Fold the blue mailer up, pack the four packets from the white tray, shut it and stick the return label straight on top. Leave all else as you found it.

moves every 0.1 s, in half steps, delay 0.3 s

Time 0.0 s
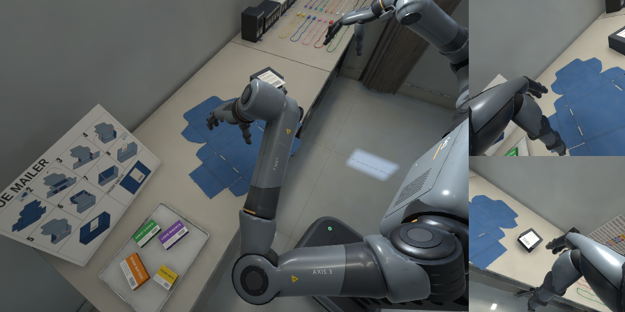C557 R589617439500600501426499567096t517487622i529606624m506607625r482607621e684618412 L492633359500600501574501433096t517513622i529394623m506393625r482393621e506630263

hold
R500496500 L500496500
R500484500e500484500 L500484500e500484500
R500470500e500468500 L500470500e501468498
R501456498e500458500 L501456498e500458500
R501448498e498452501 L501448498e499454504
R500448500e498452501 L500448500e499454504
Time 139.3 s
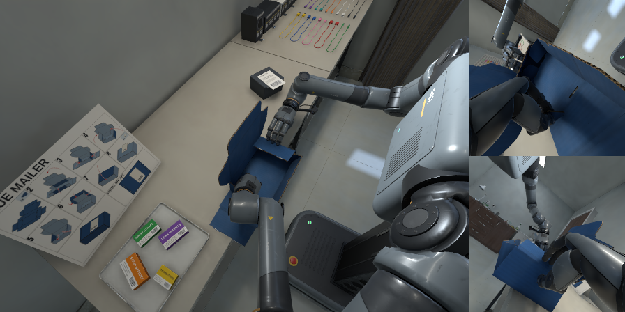C557 R533675380463569438466428440030t517524623i526569625m506573626r485570621e637645397 L499683331464590523445500416000t516468622i523455623m506452623r487450621e513604220

R501516504m500486496 L496506499t500501500i500499500m500499500r500499500
R503516505m500485495 L493512494499498498500t500501500i500498501m500498500r500498500
R502516507 L492514492t500500499i500497501m500497500r500497500
Rm500484495 L494508492t501501499i501493502m500497500r500497500
L496500493t501506499i501486501m500488500r499492500
Rm500484495 L495500495t502512500i502479502m500484500r498483499
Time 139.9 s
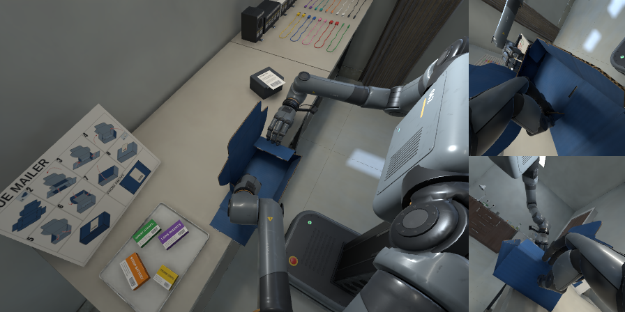C557 R533675380463569438466428440030t517524623i526570625m506572625r485570621e637645397 L498683330464591523446500416001t515471623i523456623m506451623r487448622e513604219

L495500497t502519501i502477501m500480501r498480499
Rm500483495 L495500497t501517501i502481500m500481501r498483499
L497500497t500516501i502478500m500480501r499484500
L497500497t499515500i502479499m500481500r499484500
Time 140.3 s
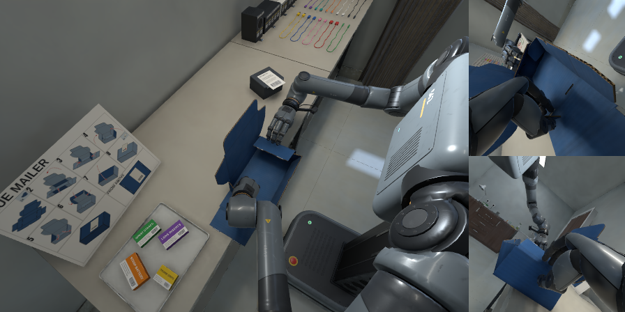C557 R533675380463569438466428440030t517524623i526570625m506572625r485570621e637645397 L497684328465591522446500416018t516477622i524444625m506440623r486439622e513603219

Rm500483495 L495500497t500515500i502479500m500481500r498481500
L495502497t500515498i502481500m500481500r499484500
Rm500483494 L495502497i501487499m500483500r498483500
Rm500482494 L495500497i501492499
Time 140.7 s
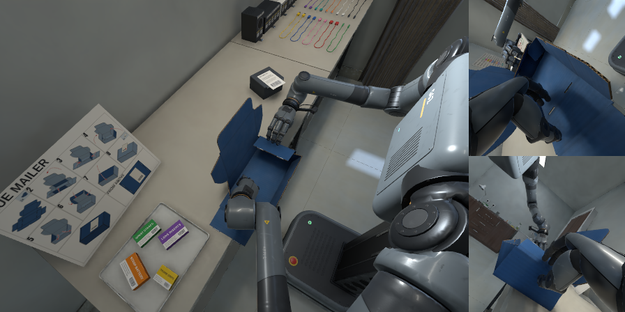C557 R533675380463569438466428440029t517524623i526570625m506571625r485570621e637645397 L496684327465591523446500416066t517498624i527416625m506416625r484416621e513601218

L495500497i500495499
L497502495
L497492495497494497500
L499476496492484490500
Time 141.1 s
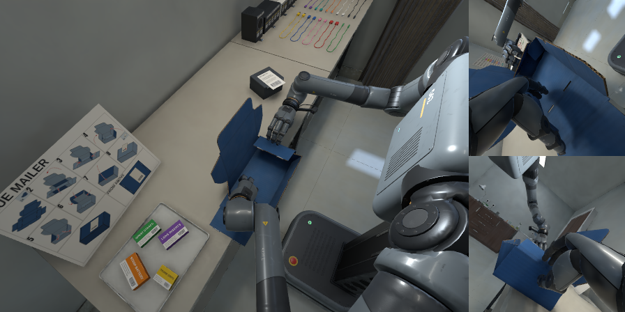C557 R533675380463569438466428440029t517524623i526570625m506570624r485570621e637645397 L496683326465591523446500416096t517512622i529397624m506394625r482395621e513600218

L503464497487474486500
L503460495485472486500
L505460497487472486500
L506466502487470486500
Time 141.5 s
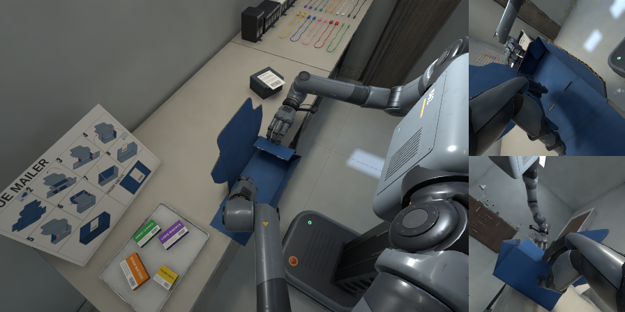C557 R533674380463569438466428440029t517524623i526570625m506570624r485570621e637645397 L495681324467592518451499413096t517513622i529394624m506393625r482393621e514598217

L509474504487470486500
L513480512487470486500
Rm500483495 L518486517488470489500
L522492520488470491500
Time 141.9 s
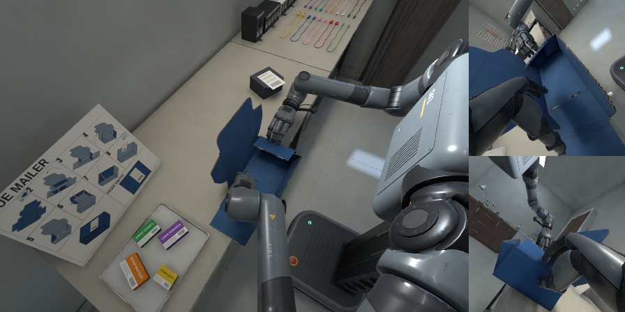C557 R533674380463569438466428440029t517524623i526570625m506570624r485570621e637645397 L497673323475597502471494404096t517513622i529394624m506393625r482393621e514596216

L523496523487468493500
L523498524487468493500
L523498524488470491500
L523496523490470491500
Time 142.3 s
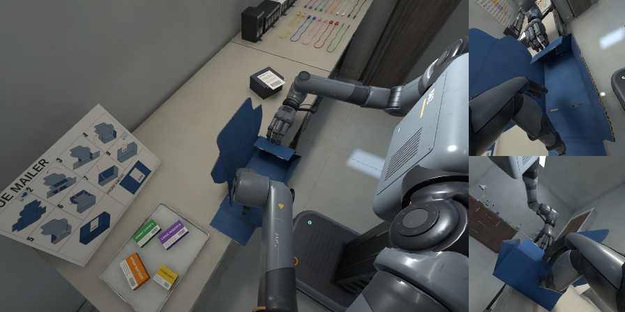C557 R533674380463569438466428440029t517524623i526570625m506570625r485570621e637645397 L502669325485598488493487401096t517513622i529394624m506393625r482393621e512602219

L523496523490468491500
L525500523488468491500
L524502521490470491500
L525502521491468494500
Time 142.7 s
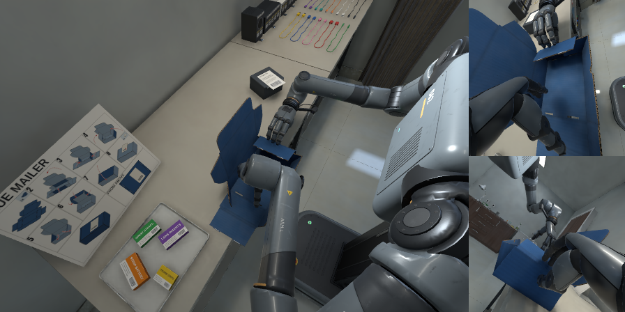C557 R533674380463569438466428440029t517524623i526570625m506569625r485570621e637645397 L508669329495597478515479404096t517513622i529394624m506393625r482393621e510610227

Rm500484494 L528506520491468494500
L530508518494468492500
L532510519494466492500
Rm500484495 L535512517495468495500
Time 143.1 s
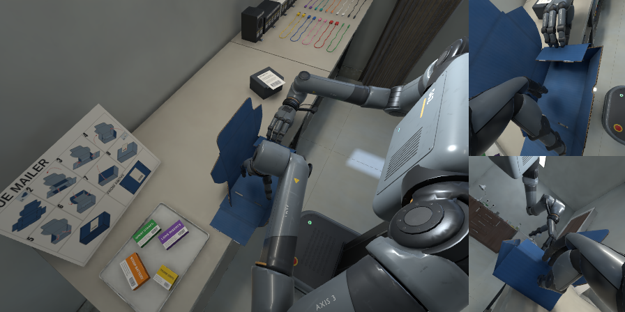C557 R533674380463569438466428440029t517524623i526570625m506569625r485570621e637645397 L514668333509595471537470412096t517513622i529394624m506393625r482393621e509618236

L535512517495468495500
Rm500485495 L533512517493466494500
L528510513495474495500
L513504507499488498500
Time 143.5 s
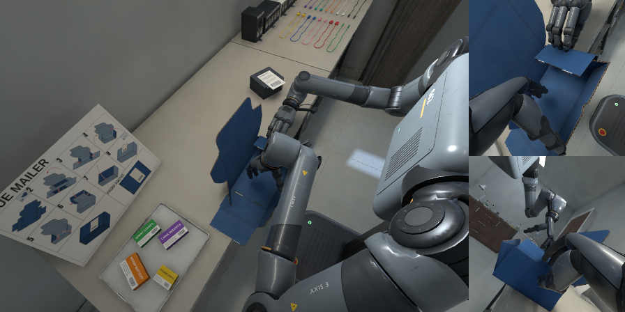C557 R533674380463569438466428440028t517524623i526570625m506569624r485570621e637645397 L522670337521593470556464425096t517513622i529394624m506393625r482393621e511626243

R501518502
hold
hold
Rm500486496 L499518502
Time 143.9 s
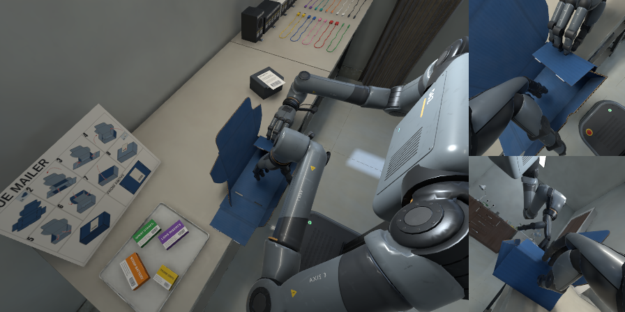C557 R533674380463569438466428440029t517524623i526570625m506569624r485570621e637645397 L528672339530591473567460438096t517513622i529394624m506393625r482393621e513631248

L501536502
L501538502
L499532502
L497528503
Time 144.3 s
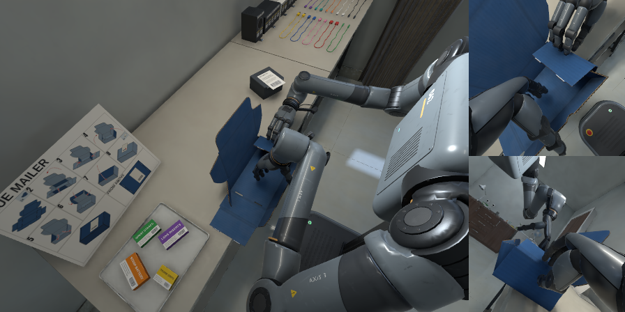C557 R533674380463569438466428440028t517524623i526570625m506569624r485570621e637645397 L528673339530591473567460438096t517513622i529394624m506393625r482393621e513631248

L495522505
L495520505
L495518503e498498501
L498522501
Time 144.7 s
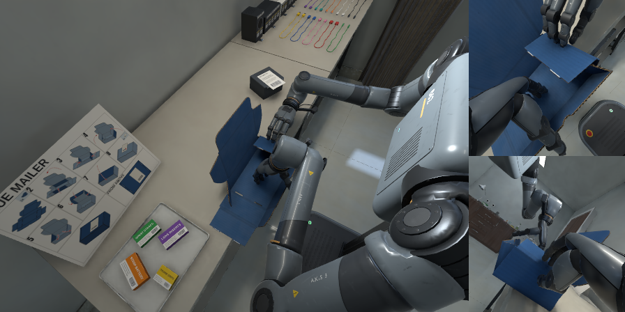C557 R533674380463569438466428440029t517524623i526570625m506569624r485570621e637645397 L528681339530591472567459438096t517513622i529394624m506393625r482393621e515633247

L498526499
Rm500486496 L501524498m500495500
Lt500496502m500492501
Lm500491501
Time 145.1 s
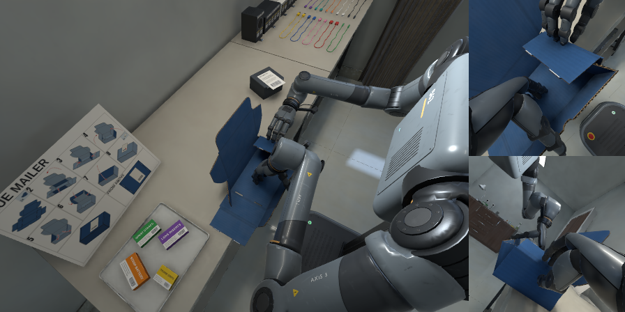C557 R533674380463569438466428440029t517524623i526570625m506569625r485570621e637645397 L527683341528592474568461437096t517515621i529394624m506397624r482393621e515633248

Lt501494502m500490500
L501522496i500503501m500498500r500502500
R501516502 L501524498t500496501i499505501m500500501r500505500
R501514502 L498524499t500490503i500503500m500501500r500505500
L499524498t500478505i500504501m500503501r501507500
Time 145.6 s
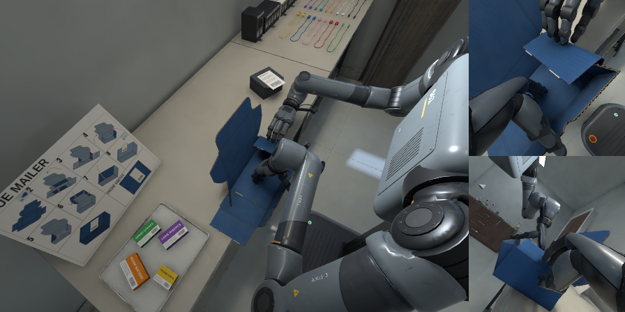C557 R533674380463569438466428440029t517524623i526570625m506569625r485570621e637645397 L527683341527593475568463437096t517516621i529395624m506399625r482393621e515633248

Rm500488496 L499524498t500470506i500506502m500504501
Rm500490496 L499526498t500477505i500503501m500502501
Rm500492497 L499528498t501486504i500499500m500499501
L499530498t501491502i500498499
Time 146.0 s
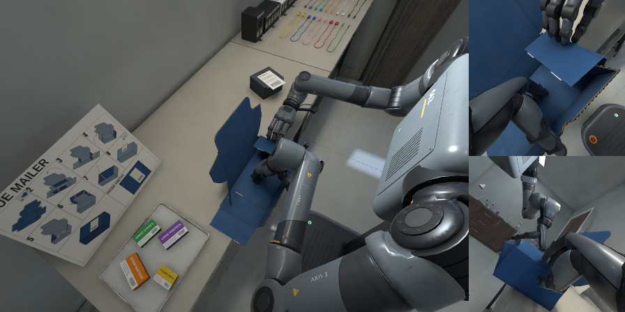C557 R533674380463570438465428440027t517524623i526570625m506566624r485570621e637645397 L526684341527593475568463437096t517514621i528401626m506402624r483399621e515633248

Rm500494498 Lt502491502m500498500
Lt502491502i500496499
Rm500495499 Lt502492502m500496499
Rm500495499 Lt501493502i501494498
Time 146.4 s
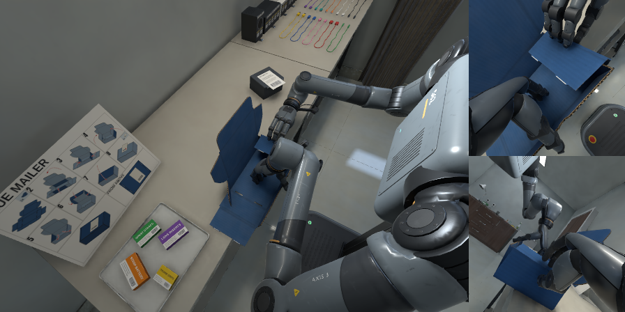C557 R534674380463570439465428439027t517524623i526570625m506565623r485570621e638645397 L526683342528593475568462437091t515510622i528402626m506404625r483403621e515633248

Rm500496499 Lt501494502i501494498
Rm500497499 Lm500497500
Rm500497500 Lt500497501
Rm500497500 Li501492498
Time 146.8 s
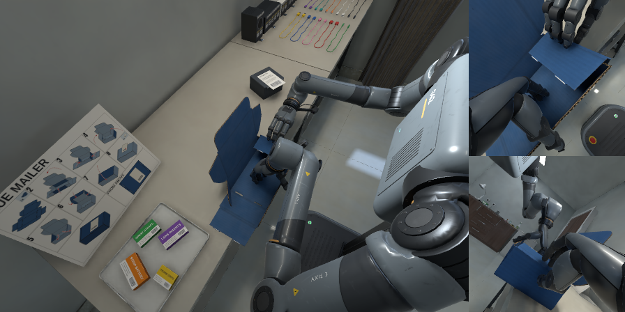C557 R533675380463570439465429439027t517524623i526570625m506566623r485570621e638645397 L526684342528593475568463437088t516508623i528403626m506403624r483403621e515633248

Rm500497500
Lt501497501
Rm500497499
Rt500499500i500501500m500499499r500501500 Lt500494501i501494498m500498500
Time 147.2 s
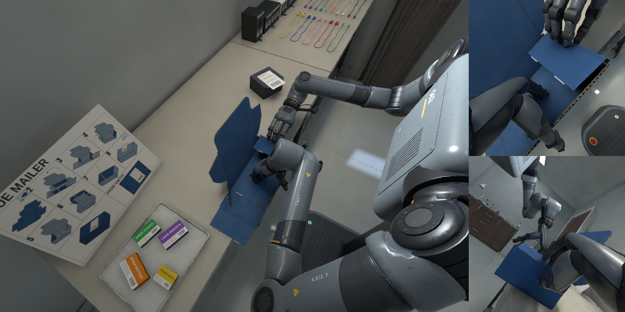C557 R533675380463570439465429439028t517524623i526570625m506568624r485570621e638645397 L526684342527593476568464437088t516508623i528404626m506403624r483403621e515633248

R494506498503500497500 L499528498t500484503i501500500m500501501
R491504494505500495500m500499500 Lt500480503i500502501m500502501
R490504491508500494500t500499500 L499528498t501480502i500503501m500504501r500502500
R488506489513500491500 Lt501484501i500503501m500503500
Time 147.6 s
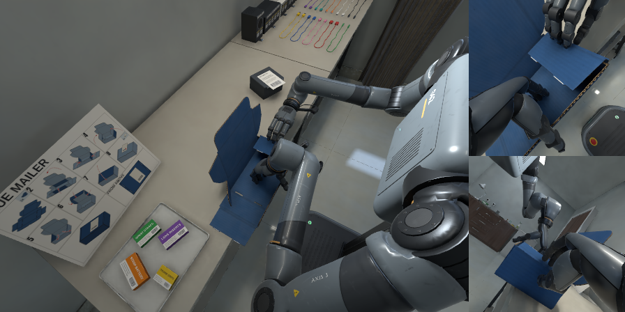C557 R533675380463570439465429439029t517524623i526570625m506569624r485570621e638645397 L526684342527593476568464437089t517508623i528403626m506402624r483403621e515633248

R488510489520498487500m500501501 Lt501484500i500504501
R488514491525500484500m500502501 Lt501485500i500505501
R489516493527500482500m500502502 Lt501489500i500503501
R493516496528500480500 Lt500496501i501500500m500498500
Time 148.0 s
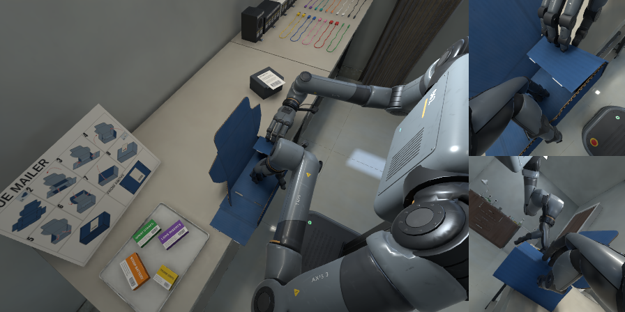C557 R532675378467576445461436434030t516523623i526571625m506568623r485571621e638644399 L525684342527593476569464437073t517496625i528405627m506407625r483404621e515633248

R493520496528500480500 Lt500500501i500498500m500497500
R493520496528500480500 Lt500502500i501496499m500497500
R492518498530500481500 Lt500501500i501495499m500497500
R492518498530500481500m500497500 L502528494t500497500i501496499m500499500
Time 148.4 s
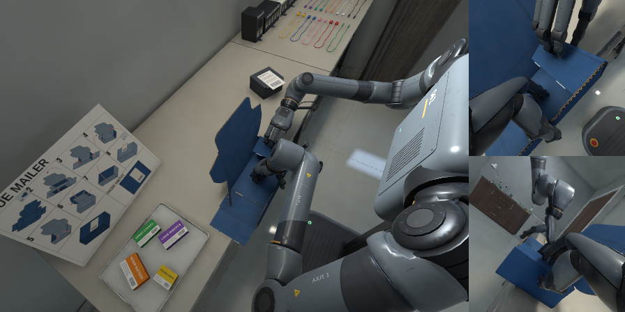C557 R531676377475588459456452424032t516523623i526571625m506572625r485571621e637642402 L525684342526594477569465437072t517495625i528405627m506407625r483404621e515633248

R494520498530500481500 Lt500493501i500498500
R494520498527500482500 Lm500501500
R496522501522500487500 Lt500493500r500502500
R497526503515500489500m500497499 Lt500494500
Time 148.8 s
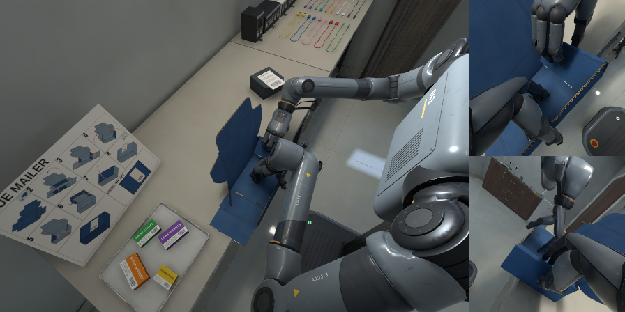C557 R530678375487597478451475417032t516523623i526571625m506572625r485571621e634639407 L525684342526594477569465436078t517500624i528406627m506404625r483404621e515633248

R498528506
R498528506505500495500i500499500 Lt500499500i500497499
R500530506 Lt500501500i501496499m500499500
R500530508503500495500t501501500 Lt500502500i501495499
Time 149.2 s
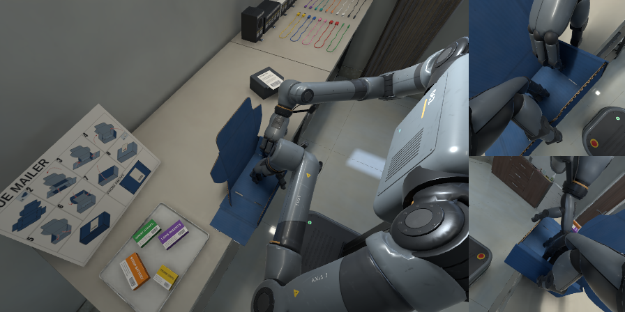C557 R530682375496600494449493414032t516523623i526571625m506571625r485571621e629638409 L525684342526594477569465436074t517496624i528406627m506405625r483406621e515633248

Lt500502500
R501518511503500497500t501505500i500497500m500498500r500499500
Rt500510498i500495499m500497499 Lr500501500
Rt501514497i499492499m500495499r500498499 Lt500501500i501495498
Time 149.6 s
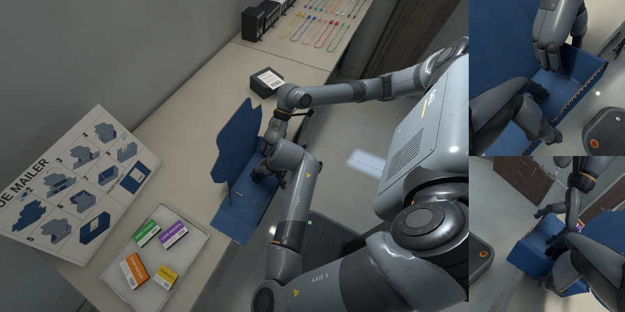C557 R530685374497600495449494414034t516521623i526572625m506572625r485571621e628639408 L525684342526594477569465436077t517498624i528406627m506405625r483406621e515633248

Rt501512498
Lr500501500
Rt501509498i500494499r500499500
Rt501510498i499493499
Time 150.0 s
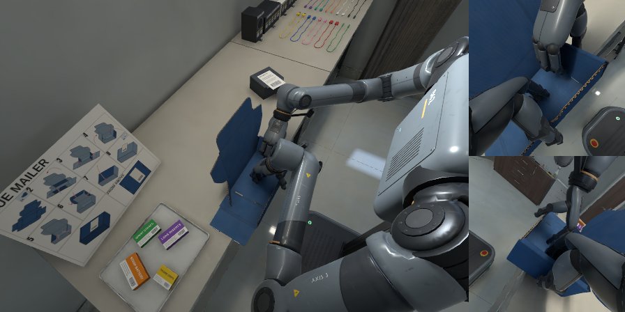C557 R530685375497600496449495414031t517524623i526571625m506572624r485570621e628639408 L525684342526594477569465436078t517500624i528407627m506405624r483407621e515633248

R501514511t502522494i499486497m500492498r500497500 Li501493498
R503514513t504534487i498479493m500488496r500495499
R503514513t504535486i498478493r500495499
R503512513t504534486i498477493m500486496r500494499
R503510513
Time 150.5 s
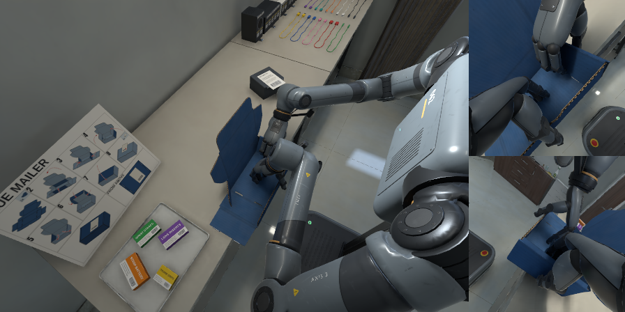C557 R530685375497600496449495414030t517525623i526571625m506572624r485570621e628639408 L525684343526594476568465436079t517501624i528407627m506405624r483407621e515633248

R502510515t504532487
R502510515r501493498
R504510518503502497500
hold
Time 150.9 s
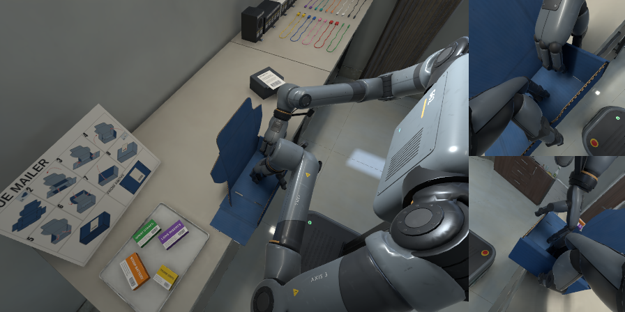C557 R530685375497600496449495414025t516528622i526570625m506571624r485569621e629638409 L525684343527593477568465436079t517501624i528407627m506405624r483407621e515633248

hold
hold
hold
hold
hold
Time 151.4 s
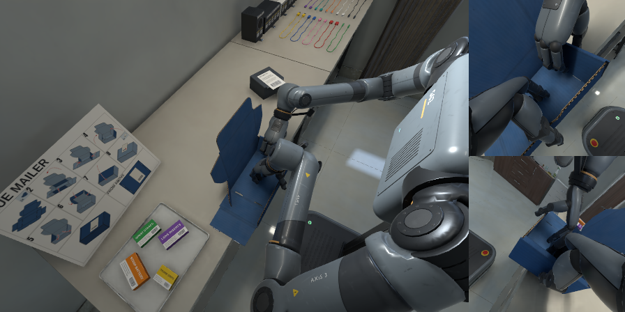C557 R531685376497600496449495414025t516530622i526571625m506571625r485570621e629638409 L525684343527593477568465436079t517501624i528407627m506405624r483407621e515633248

hold
R503510519
R505510522t504530488i498476492m500485495
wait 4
R505508520
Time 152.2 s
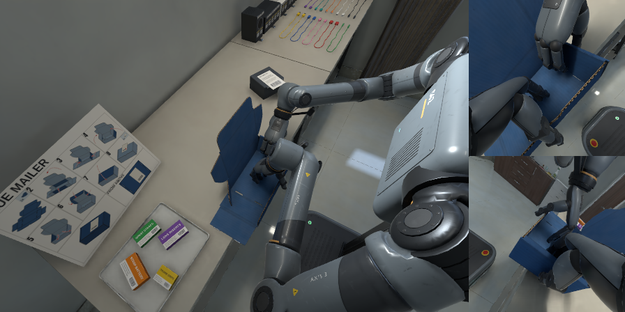C557 R531685376497600495449495414024t516530622i526571625m506571625r485570621e630638409 L525684343527593477568465436079t517501624i528407627m506405624r483407621e515633248

R507508522
hold
R505508520
hold
hold
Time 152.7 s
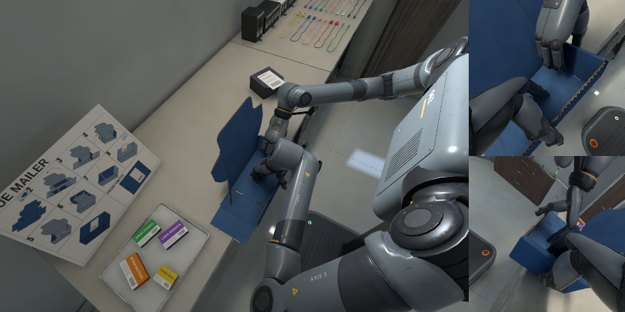C557 R531685377497600495449495414024t516530622i526571625m506571625r485570621e630638409 L525684343527593477567464435079t517501624i528406627m506404624r483407621e515633248

R507508522
R508508525
Rt504530487i498477493m500487496r500494499
hold
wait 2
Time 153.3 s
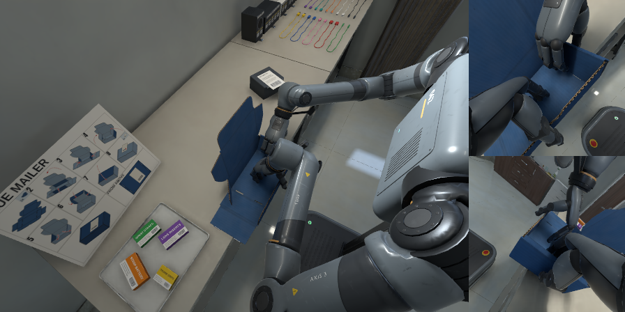C557 R532685377497600495449494414024t516531622i526571625m506572625r485570621e630638409 L526684343527593477567464435080t517501624i528405627m506405624r483407621e515633248

R505508522
R506506524
hold
hold
R505506520
